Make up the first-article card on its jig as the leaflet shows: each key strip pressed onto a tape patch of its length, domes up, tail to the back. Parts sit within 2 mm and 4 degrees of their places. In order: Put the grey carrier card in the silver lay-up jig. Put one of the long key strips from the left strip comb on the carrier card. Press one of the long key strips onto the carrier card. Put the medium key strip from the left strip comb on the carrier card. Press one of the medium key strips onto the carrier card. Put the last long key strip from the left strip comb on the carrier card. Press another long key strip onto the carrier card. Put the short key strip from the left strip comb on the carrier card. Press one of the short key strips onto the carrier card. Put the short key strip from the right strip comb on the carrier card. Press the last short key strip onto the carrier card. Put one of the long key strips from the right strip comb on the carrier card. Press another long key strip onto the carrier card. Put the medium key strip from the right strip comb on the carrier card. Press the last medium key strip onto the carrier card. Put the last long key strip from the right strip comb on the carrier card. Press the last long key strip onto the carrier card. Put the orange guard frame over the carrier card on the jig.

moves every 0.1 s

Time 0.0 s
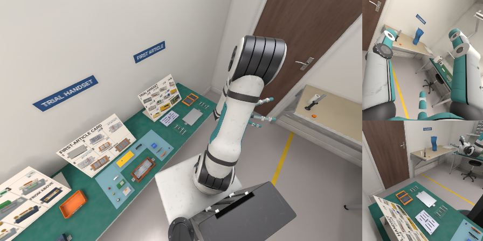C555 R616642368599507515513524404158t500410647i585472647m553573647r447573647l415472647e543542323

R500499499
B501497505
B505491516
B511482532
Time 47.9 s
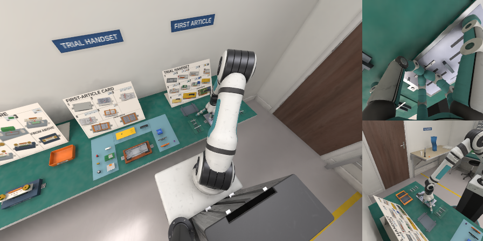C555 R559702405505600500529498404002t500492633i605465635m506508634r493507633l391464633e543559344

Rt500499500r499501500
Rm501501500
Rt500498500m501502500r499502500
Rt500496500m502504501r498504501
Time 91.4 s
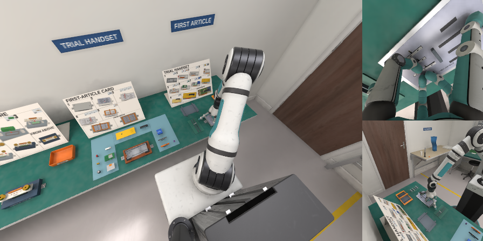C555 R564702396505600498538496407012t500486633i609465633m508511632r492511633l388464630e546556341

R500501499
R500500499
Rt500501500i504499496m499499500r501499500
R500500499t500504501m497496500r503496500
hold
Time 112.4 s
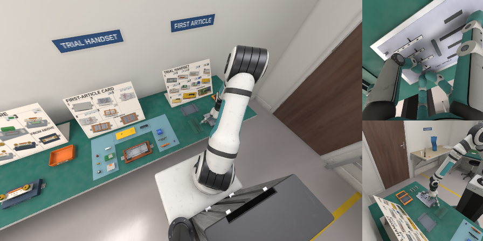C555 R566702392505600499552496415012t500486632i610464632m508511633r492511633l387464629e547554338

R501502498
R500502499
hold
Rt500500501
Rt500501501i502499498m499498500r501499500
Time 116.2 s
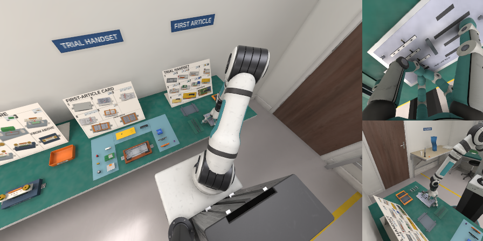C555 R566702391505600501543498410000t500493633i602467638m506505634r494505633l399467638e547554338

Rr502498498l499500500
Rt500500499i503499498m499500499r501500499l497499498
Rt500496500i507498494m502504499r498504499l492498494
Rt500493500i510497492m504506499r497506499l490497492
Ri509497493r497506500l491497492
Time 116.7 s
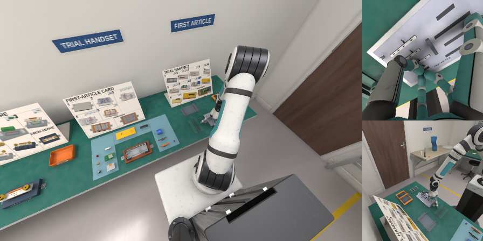C555 R566703391505600501543498410007t500489632i610464632m508508632r492509632l390465632e547554338

Rt500495501m502504500
R500499499t500496501
R499498499r500501500
R498496498m499501500r501501500l498499498
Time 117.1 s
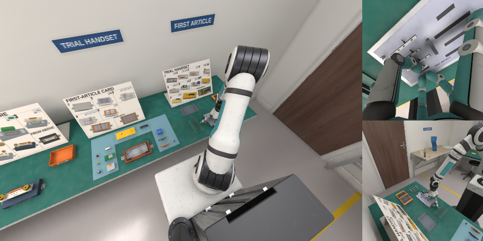C555 R566702391505600501543498410014t500484633i612464630m510511633r490511632l390464632e547554338

R497496498t500501500r501500500
R496497498m499500500r501500500
Rl496499496
hold
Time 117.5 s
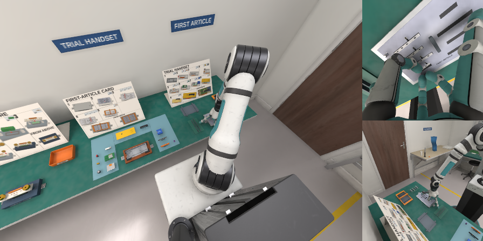C555 R565701391505600501543498410013t500486633i612464630m509511633r491511632l390464632e546553337

hold
R502499501499497500500
R503499502498493500500
R503501502498493500500
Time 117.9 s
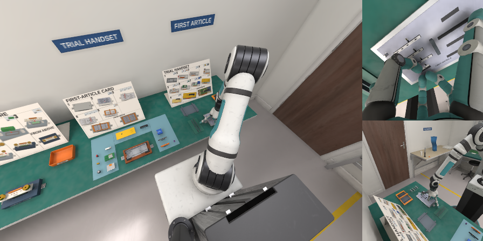C555 R566701392505600499549496413012t500486633i612464630m509511633r491511632l390464631e547554338

R502502501499495500500
R501502500499497500500
R500502500
hold
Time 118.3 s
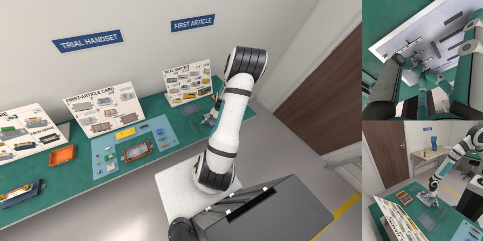C555 R566703392505600498552495415012t500487632i612464630m509511633r491511632l390464631e547555339

hold
Rt500501501m499499500r501499500l498499498
Rt500504501m497496500r503496500
hold
Rt500504501m497496500r503496500
Rt500504501m496496500r503496500
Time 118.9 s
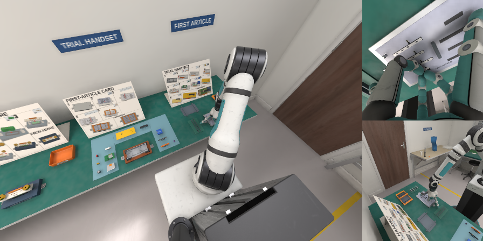C555 R566703392505600498552495415004t500491632i612464630m507508633r493508633l389464631e547555339

Rt500504501m499500500r504496501
Rt500501498i501500499m498499497r502499498
Rt500502496i498501502m497498496r502498496l501501501
Ri496501503r502498496l503501503
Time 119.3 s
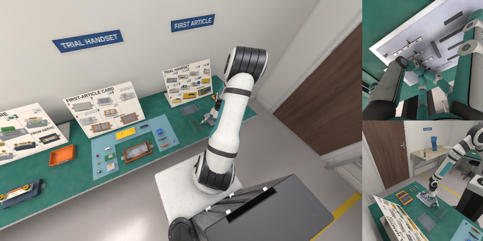C555 R566702392505600498552495415003t500492633i611464631m507507633r494508633l389464631e547555339

Rt500504498i495501504m496497498r503497498l504502504
Ri496501503l504501503
Ri494502504
Ri494502504l502500501
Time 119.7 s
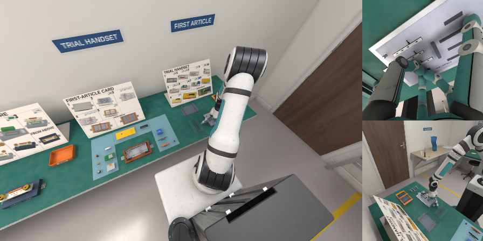C555 R566702392505600498552495415001t500492633i605466635m506506632r493508633l396466637e547555339

Ri494502504r504497497
R500500498i494502504
hold
R500499498
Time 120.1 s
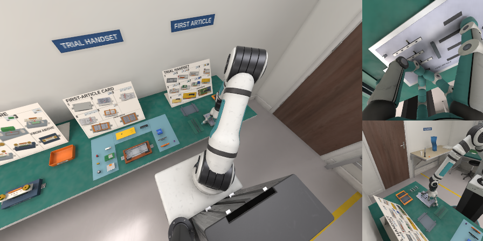C555 R566702392506600498552496415001t500493633i603466637m506506632r493508633l400467640e547555339

R500498498
R500497499
R500495499
R500493499
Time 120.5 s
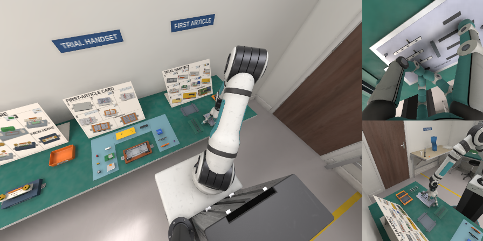C555 R566701392506600498552495415001t500493633i599467639m506506632r493508633l400467640e547554338

R500493499
R500495499
hold
hold
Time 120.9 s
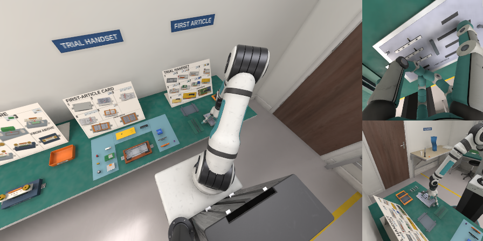C555 R566700392505600498552495415001t500493633i598468640m506506632r493508633l400467640e546553337

hold
R500500499501502500500
R500502498502504500500
R500504498502506500500
R500505497502507500500
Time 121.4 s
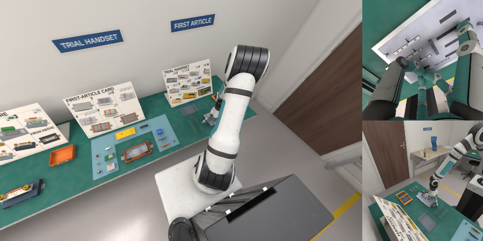C555 R566701392505600500547497412001t500493633i598468640m506506632r493508633l400467640e547553338

R500505497502505500500r506497496l496499497
R500504498
R500502499500501500500
Rt500502499m498499499r504498497l497499498
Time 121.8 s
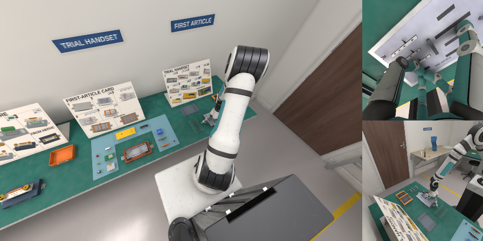C555 R566702391506600501543498410001t500493633i599467640m506506632r493508633l399467639e547554338

Rt500501499m499500499r501499499l499500500
Rt500499500m500501500r499500500l501500500
Rm500501500r499501500l501500501
Rt500499500m501501500l502500501
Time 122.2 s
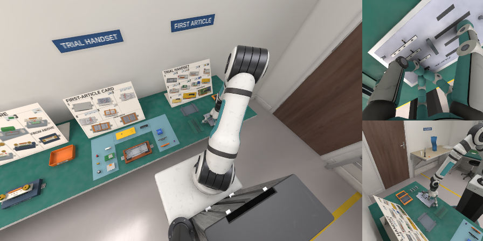C555 R566702392506600501543498410002t500492633i599467640m506507633r492508633l400467639e547554338

Rt500498500m501501500r499502500l502501502
Rt500496500m502503500r498504500
Rt500495500m502504500r497505501
Rl499500499
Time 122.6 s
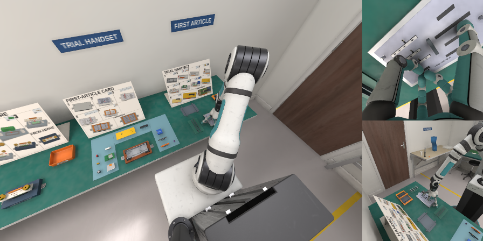C555 R566702391506600501543498410009t500488633i599467640m508509632r491511633l401468641e547554338

hold
Rl498499499
R500498499
R498497499
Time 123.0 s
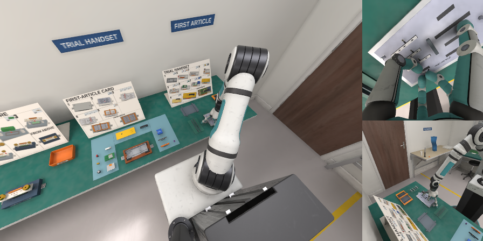C555 R566702391506600501543498410013t500487633i599467640m509511633r489513633l400467639e547554338

R497497498
R496497498r501499500l501500501
Ri505498496l496499497
Ri510497493r502498499l492498494
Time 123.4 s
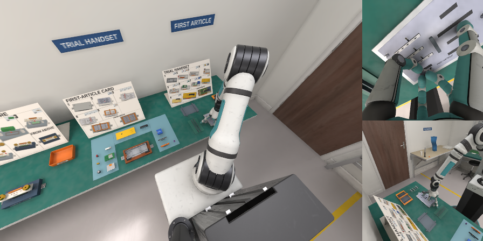C555 R565701391505600501543498410013t500487633i599468640m509511633r489512634l399467639e546553337

R500499499i510497493r502499499l491498493
Ri508498494l493498494
R500499499500501500500i506498495l494498494
R501499500500505501500
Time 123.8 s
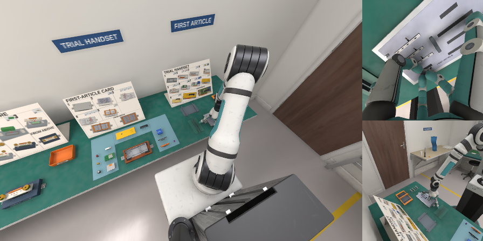C555 R565701391505600500542498409012t500487633i609464632m509511633r491512633l391465633e546553337

R501499500500510501500i503499497l496499497
R502499500500514502500l498499498
R502499501499516502500
R502500501499517502500
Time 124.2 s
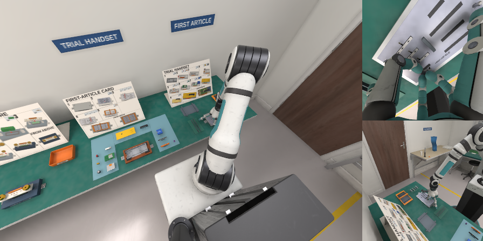C555 R565701392503600499524498403012t500487633i612463629m509511633r491512633l388464629e547554338

R501500501499518502500
R502499501499518502500
R502499501499517502500
R502499500499517503500
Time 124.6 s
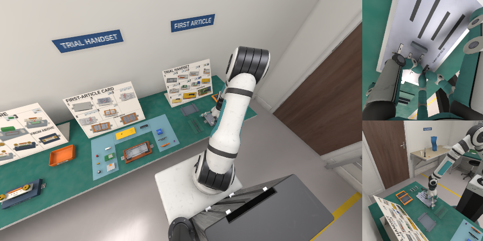C555 R566701392499600497498497400012t500487633i612463629m509511633r491512633l388463629e549555339

R502499501500517502500
R502500500500514502500
R500502499500510501500
R500502499
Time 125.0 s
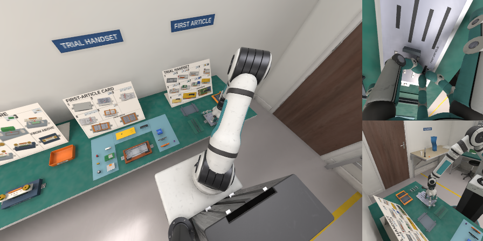C555 R566702393496600497477496403012t500487633i612463629m509511633r491512633l388463629e550556339

R500502499500501500500
R500501499
Rt500499500
Rt500501500m499499500r501498500
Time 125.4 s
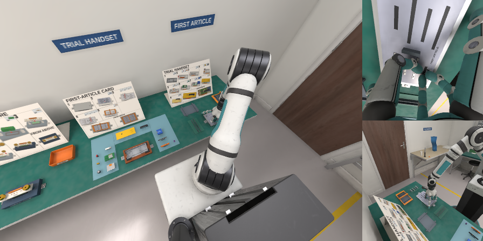C555 R566703393496600497476496403012t500487632i612463629m509511632r491512633l388463629e550556340

Rt500505500m497497500r503496500
Rr503496500
Rt500504501m497497501r503496500
Rt500505500m497497500r504496500
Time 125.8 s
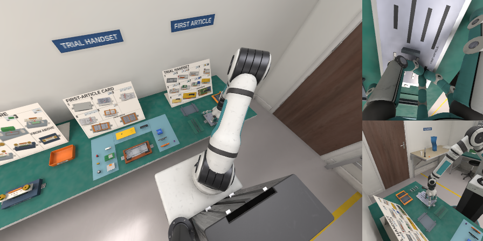C555 R566702393496600497476496403003t500491632i612463629m507508632r493508633l388463629e550556340

Rt500505500m496496501r504496501
Rm495496502r505496502
Rt500502498i499501502m497498498r503498498l501501502
Rt500504497i497501503m496498497r504497497l504501503
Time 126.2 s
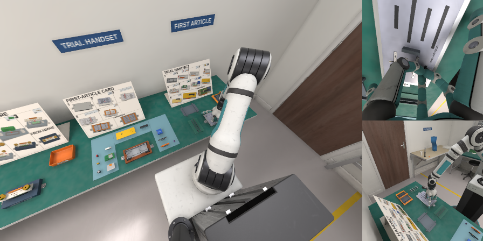C555 R566702393496600497476496403000t500493634i613463629m506505635r494505635l388463629e550556340

Ri495502504m497498496l505502505
Ri494502505l506502505
Rt500505497i494502505r504497497l506502505
Ri495502504
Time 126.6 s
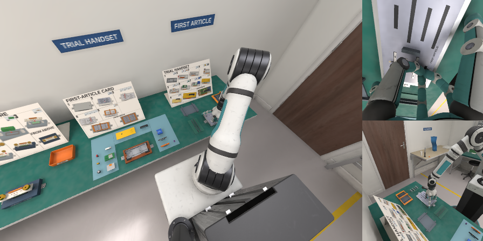C555 R566702393496600497476496403000t500494634i607465634m506505633r494505634l394466635e550556340

R500500499i494502504m496497497r505497497l506502504
Rt500504497i494502504l505502504
R500499499i495501504l505502503
R500497499l504501502
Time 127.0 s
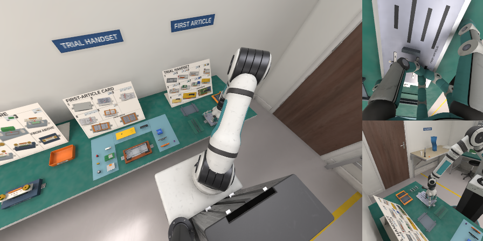C555 R566702393496600497476496403000t500494634i600468639m506505634r494505634l399467639e550556339

R500495499l503501501
R500493499i499500500l502500501
R500493499i501500499
R500495499i501500499
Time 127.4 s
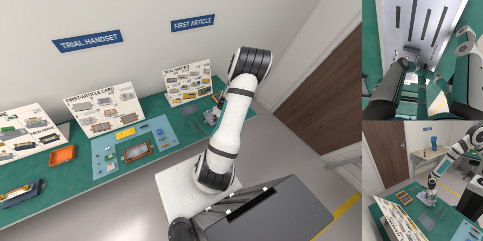C555 R566700393496600497476496403000t500494634i598468640m506505634r494505634l402468640e550555338

Rt500503497m496498497r504497497l499500500
Ri501500499l498500499
Ri501500499l497499499
Ri502499499l498499499
R500499499500498500500m497498497r503497497
R500499499500495499500l497499498
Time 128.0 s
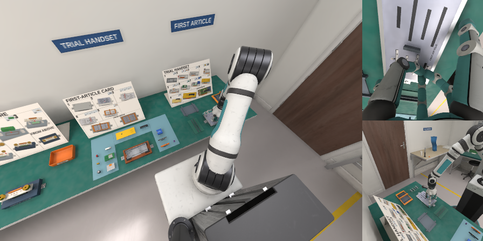C555 R566700393496600497477496403000t500494633i601467639m506505634r494505634l399467639e550555338

R500500499500492499500l498499498
R500501499501490499500i501500499m497498498l498500498
R500501498501490498500l498500498
R500500498501490498500l501501500
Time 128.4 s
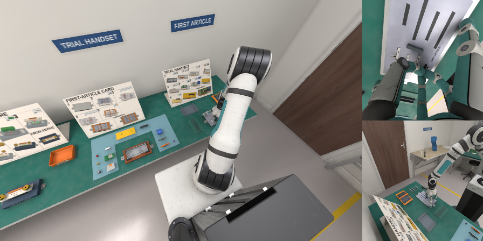C555 R566700393498600497490497401000t500494633i602467638m506506633r494505634l397467637e549555338

R500500498501490498500i499500500
R500501498501490498500i499500500
R500501498500490498500
R500501498500490499500t500503498
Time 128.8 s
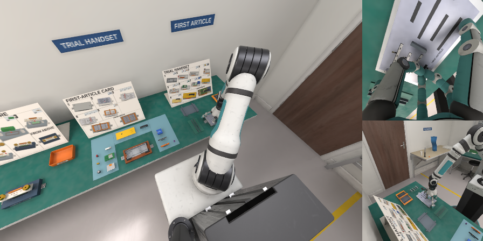C555 R566701392502600498506498400000t500494633i601467638m506506634r494505634l399467638e548554338

R500501498501490499500
R500500498501490498500r503498498
R500500498501490498500
R500501498500490498500t500502497
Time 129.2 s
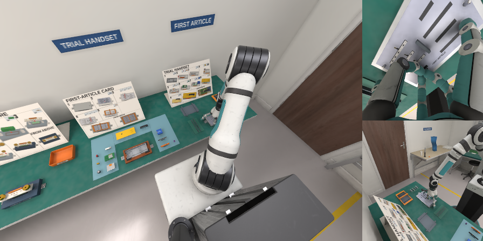C555 R567701392504600499521498402000t500494634i601467638m507506634r494505634l399467638e548554338

R500502499500493499500
R500503499500496499500
Rt500503498m498498498
R500501499501499500500i501500500
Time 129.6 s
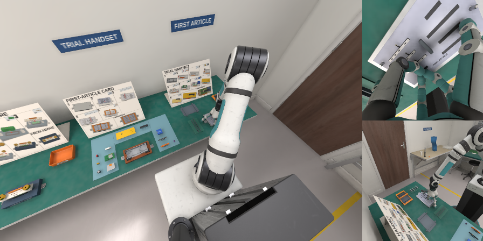C555 R567702392506600499528498404000t500494633i601467638m506505633r494505634l399467638e547554339

Rt500500499i503499498m500500499r501501499l497499498
Rt500495499i507498495m502504499r498504499l494498496
Rt500492500i509497493m504506500r496507499l492497494
Rt500493500l493497494
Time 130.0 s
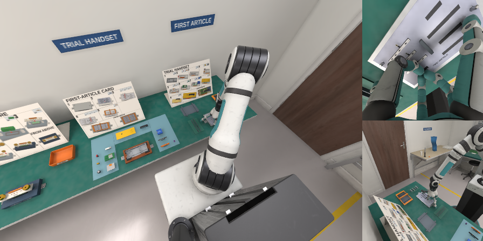C555 R567702392506600500529499404005t500489632i607465634m508507632r492507632l394466635e547554338

Ri506498495m502505501l494498495
Rr499503501
R499498499m500503501r501501500l497499498
R498496499
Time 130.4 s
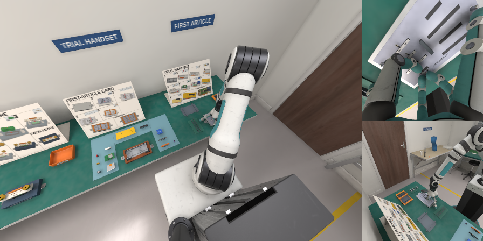C555 R566702392505600500528499404014t500485632i613463629m509512632r490512632l388464629e547554338

R497496498m499500500
R496497498
Rt500501500m499499500r501499500
hold
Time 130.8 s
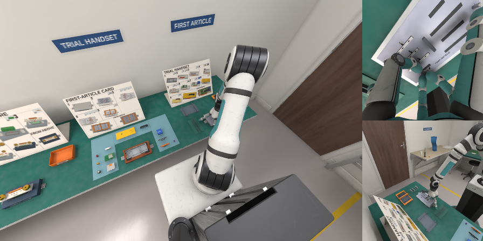C555 R565701392506600500528499404013t500485632i613463629m509512632r491512632l387463629e546554338

hold
hold
R500499499500505501500
R501499498499510501500
R502499498499514501500
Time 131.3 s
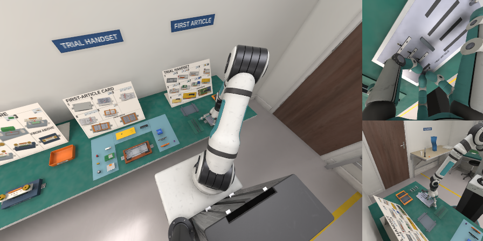C555 R565701391505600499521498402012t500486632i613463629m508512633r492511632l387463629e547554338

R501499498500517502500
R501499498500518502500
R501499498499517502500
R501499498499517502500
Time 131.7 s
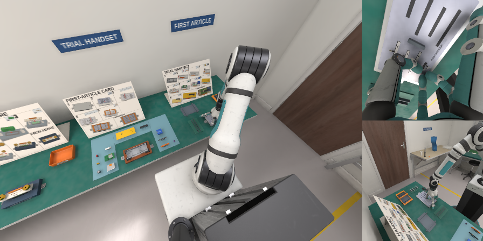C555 R566701391501600497496497400012t500486632i613463629m508512633r492511632l387463629e548554338

R502500498500516502500
R502501498500511502500
R502502499500506502500
R500502499
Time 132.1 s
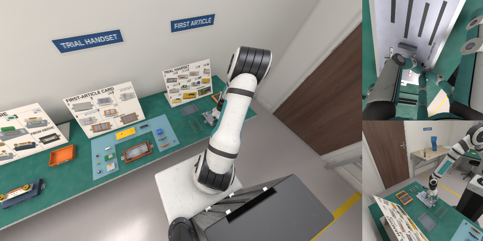C555 R566702391498600497479497402012t500486632i613463629m508512633r492511632l387463629e549555338

R500502499
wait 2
Rt500501501m499499500r501499500
Rt500504501m497496500r503496500
hold
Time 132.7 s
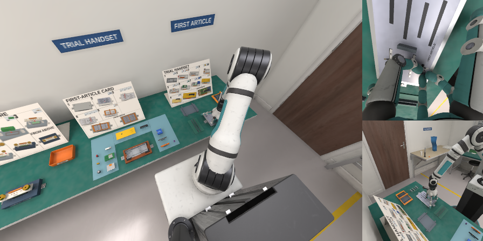C555 R566703391498600497479497402009t500488632i613463629m508511633r493510633l387463629e550555339

Rt500505500m497496500r503496500
Rt500505500m497496500r501500500
Rt500505500m496495500
Rt500500499m495495501
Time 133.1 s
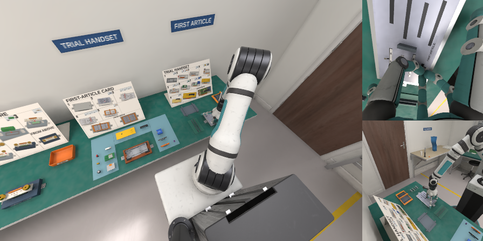C555 R566702391498600497479497402003t500492633i613463629m506508634r493508634l387463629e550555339

Rt500502497i499501501m498498497r503497497l501500501
Ri496501503m498498496l503501503
Rt500504497i495502505l504501504
Rt500503498i494502505l504502504
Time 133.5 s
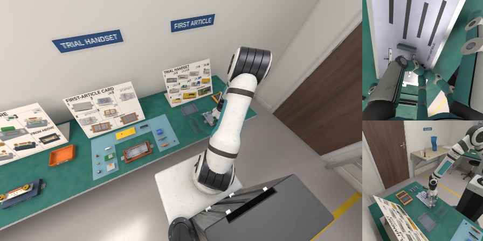C555 R566702391498600497478497402003t500492633i610464632m506508633r493507633l389464631e550555339

Ri494502505l504501503
Ri497501503
Ri497501502
Rl503501503
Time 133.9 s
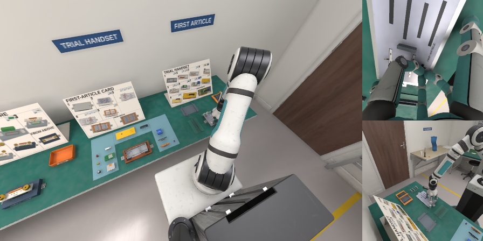C555 R566703391498600497478497402002t500492633i604466637m506508633r493507632l394465634e550555339

R499499499i499500501l505502503
R499498499i498501501l504502503
R500496499l502501501
R500494499i500500499l501500501
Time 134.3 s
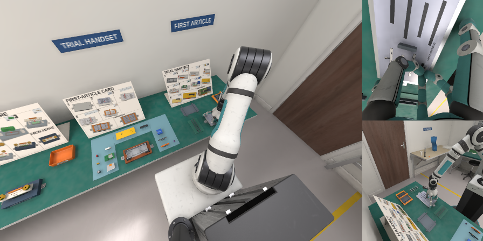C555 R566702391498600497479497402002t500492633i601467638m506508633r494507632l398467638e549555338

R500493499i499500500
hold
Ri499500501
hold
hold
